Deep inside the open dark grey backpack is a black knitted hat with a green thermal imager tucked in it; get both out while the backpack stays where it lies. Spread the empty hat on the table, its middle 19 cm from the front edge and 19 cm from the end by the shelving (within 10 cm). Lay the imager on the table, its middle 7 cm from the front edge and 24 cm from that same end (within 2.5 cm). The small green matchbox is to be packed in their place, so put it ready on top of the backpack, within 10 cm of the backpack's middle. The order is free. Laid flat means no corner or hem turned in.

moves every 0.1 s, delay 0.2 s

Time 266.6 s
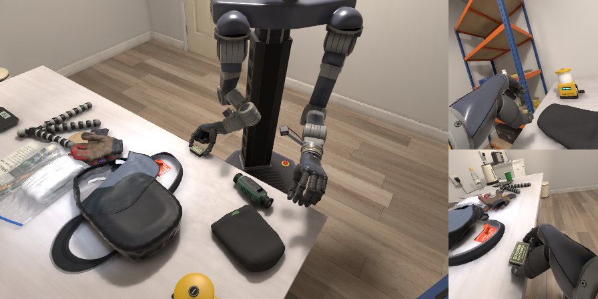C544 R480693453453568444424500565039t515510625i515584626m506543574r490540566l478539559e509683535 L552660371457562435491569571045t515483624i521423626m504423625r487423622l472420609e597681490

Rt500503500i500497500
Rt500503500i500497500
Rt500503500i500496500
Rt500499500i500499500
Rt500503499i500496499r500500499
Rt500508499i501492499m500500498r500500497l500501498
Rt501512499i501489499m500500497l501500497
Rm500500497r500500497l501501497
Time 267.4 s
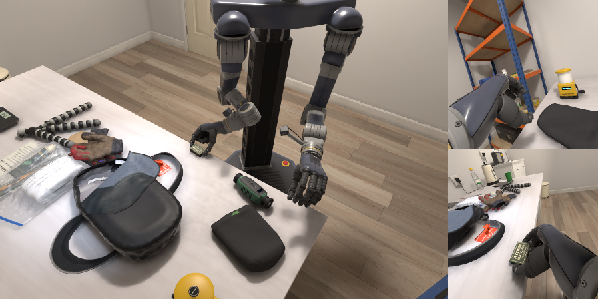C544 R480693453453568444424500565033t515513624i515579625m506543574r490540565l478539559e509683535 L552660371457562435491569571045t515483624i521423626m504423625r487423622l472420609e597681490

Rt501513499i501488499m500500497r500500497l501501497
Rm500500497r500500497
R500496500m500500497r500500497l500500498
R499487498m500500497r500500497l500500498
R497478496
R495469493m500500497r500501497l500501498
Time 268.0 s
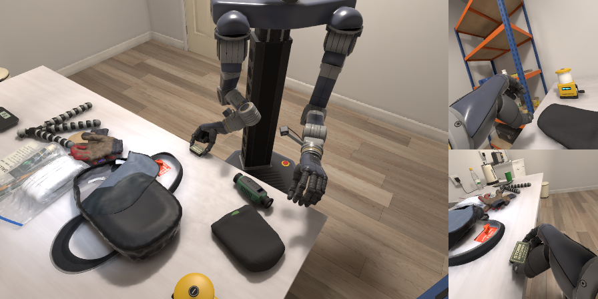C544 R480691453453568444424500565032t515515625i515579626m506543568r490540560l479540554e509684533 L552660371457562435491569571045t515483624i521423626m504423625r487423622l472420609e597681490

R492465490500499500500
R487467484499498500500
R482470478499497501500m500501498r499501499l500501499
R477474471499495501500
R473477465499493501500
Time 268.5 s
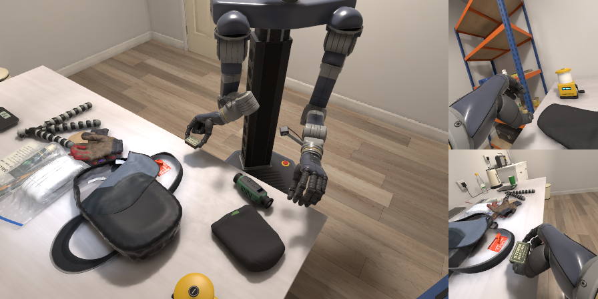C544 R476676447454568443423501564032t515515625i515579626m506543565r490541557l478541552e510688520 L552660371457562435491569571045t515483624i521423626m504423625r487423622l472420609e597681490

R471480463498493502500m500501499r500501499
R470483462498493502500
R470487461499493501500
R470491460499494500500
R469497459499494500500
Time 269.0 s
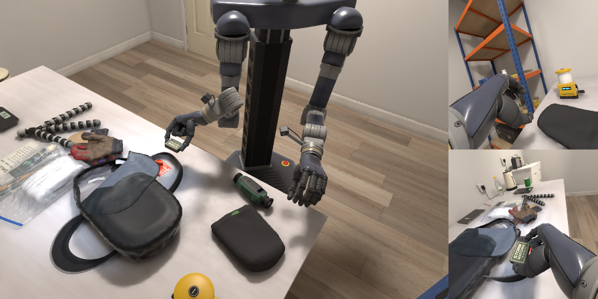C544 R459664426460566436415500553032t515515625i515579626m506545563r490542556l478542551e508689493 L552660371457562435491569571045t515483624i521423626m504423625r487423622l472420609e597681490

R468500459499494501500
R469502459499494501500
R470503461500494500500
R473504465500495500500
R478506470499496500500
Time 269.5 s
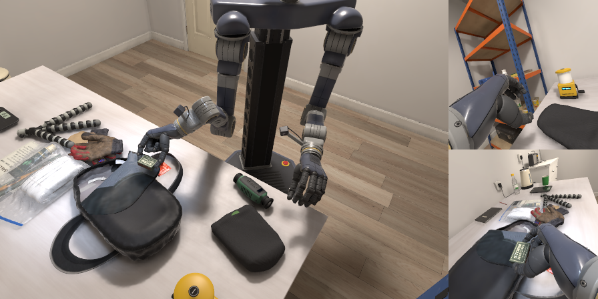C544 R442663403467566432410500544032t515515625i515579626m506545563r490542556l478542551e501684477 L552660371457562435491569571045t515483624i521423626m504423625r487423622l472420609e597681490

R484509478
R489512484
R493514489
R495513492
R496511495500499500500
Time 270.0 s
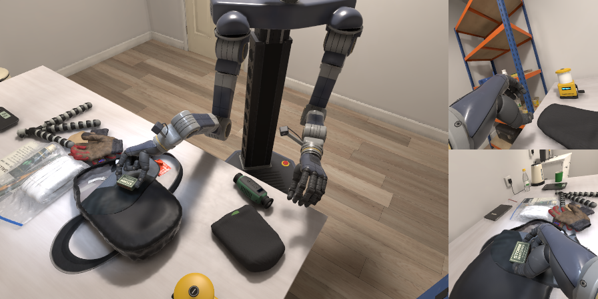C544 R432667389470566431408500539032t515515625i515579626m506545563r490542556l478542551e498681472 L552660371457562435491569571045t515483624i521423626m504423625r487423622l472420609e597681490

R497508496
hold
hold
hold
hold
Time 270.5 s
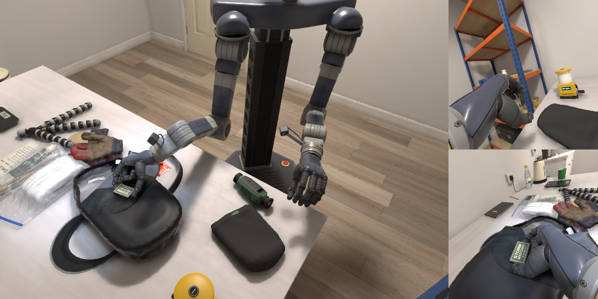C544 R430672386471566430408500539032t515515625i515579626m506545563r490542556l478542551e498681472 L552660371457562435491569571045t515483624i521423626m504423625r487423622l472420609e597681490

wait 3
R501498502
hold
hold
Rt500511499i501489499r500501500
Rt500505500i500495500
Rt500499500i500501500r500499500
Rt500498500i500502500r500499500
Rt500497500i500503500
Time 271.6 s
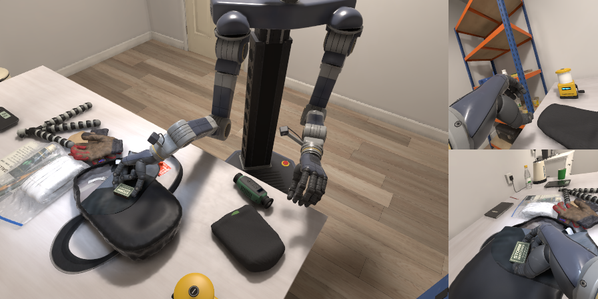C544 R430672386471566430408500539033t515514625i515580626m506545563r490543556l478542551e498681472 L552660371457562435491569571045t515483624i521423626m504423625r487423622l472420609e597681490

Rt500496500i500503500
Rt500491500i500509500m500499504r500499502l500499501
Rt500484500i500516500m500499506r500499506l500500503
Rt500479498i500521498r500499506l500499504
Ri501515498m500500506r500499504l501497504
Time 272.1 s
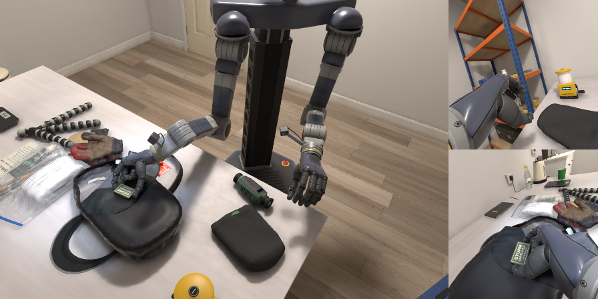C544 R430672386471566430408500539041t515509625i515585626m506545563r490542557l478542551e498681472 L552660371457562435491569571045t515483624i521423626m504423625r487423622l472420609e597681490

Rm500500505r500500502l501498505
Rm500500505r500500502
Rr500500502
Rr500500502l500500502
Rr500500502l500500501
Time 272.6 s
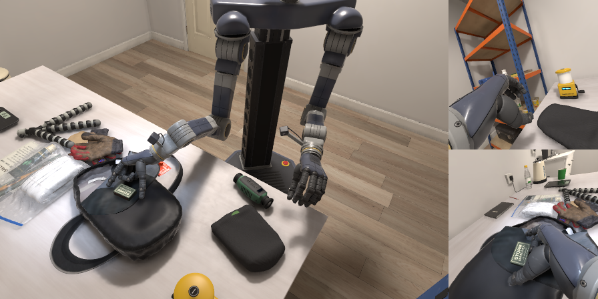C544 R430672386471566430408500539072t515488623i516605624m506544574r490540564l479539559e498681472 L552660371457562435491569571045t515483624i521423626m504423625r487423622l472420609e597681490

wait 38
R501498502
R501496503
R502492504e496499500
R502487505
R503481507
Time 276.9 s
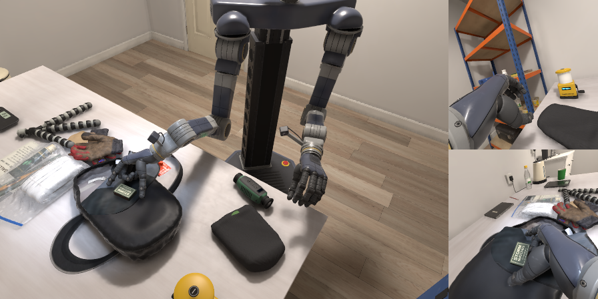C544 R430670387471566430408500539072t515488623i516605624m506544574r490540566l479539560e497681472 L552660371457562435491569571045t515483624i521423626m504423625r487423622l472420609e597681490

R505477509
R509477515499500501500
R514480522499499501500
R520483529499498501500
R523485533498497502500
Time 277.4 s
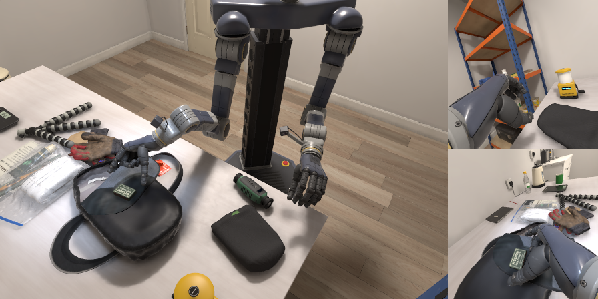C544 R433661393471565430408500538072t515488623i516605624m506544574r490540566l479539560e497680471 L552660371457562435491569571045t515483624i521423626m504423625r487423622l472420609e597681490

R525486535498497502500
R525486536498497502500
R525487537498497502500
R525487536498498501500
R522488532498498501500
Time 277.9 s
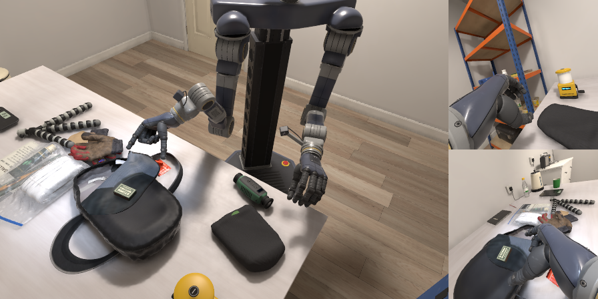C544 R447652413473561426406498533072t515488623i516605624m506544574r490540566l479539560e503686484 L552660371457562435491569571045t515483624i521423626m504423625r487423622l472420609e597681490

R518490525498498501500
R512494516
hold
hold
hold
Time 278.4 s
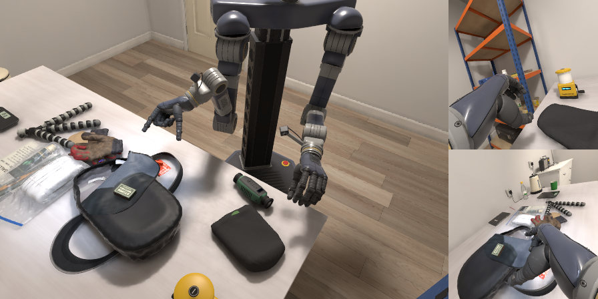C544 R455648424474559423405498531072t515488623i516606624m506544574r490540566l479539560e506688490 L552660371457562435491569571045t515483624i521423626m504423625r487423622l472420609e597681490

hold
hold
hold
hold
hold
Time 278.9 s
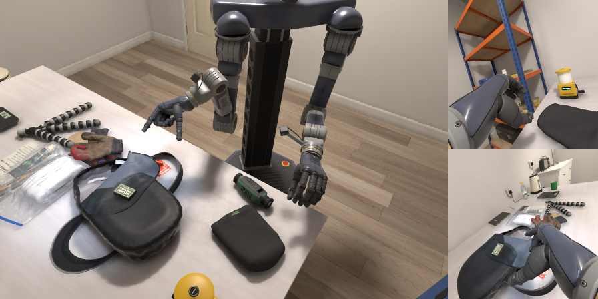C544 R455648424474559423405498531072t515488623i516605624m506544574r490540566l479539560e506688490 L552660371457562435491569571045t515483624i521423626m504423625r487423622l472420609e597681490

hold
hold
hold
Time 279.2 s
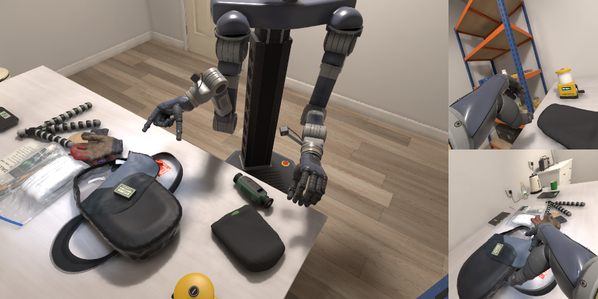C544 R455648424474559423405498531072t515488623i516605624m506544574r490540566l479539560e506688490 L552660371457562435491569571045t515483624i521423626m504423625r487423622l472420609e597681490

hold
hold
hold
hold
hold
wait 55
done
